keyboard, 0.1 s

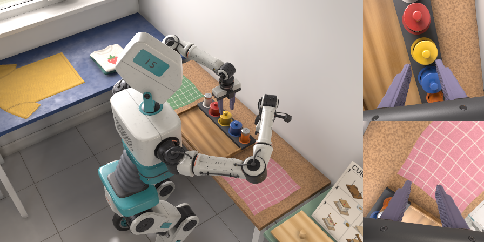R 324 1380 1198, 0 100 0, -48 0 -88, 49. L 183 1381 1431, 5 99 9, 88 -9 47, 49. Base. Camera 1512, -2 71 70, 100 3 0

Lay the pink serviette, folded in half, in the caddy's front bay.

L> r1 s2 k1 q7
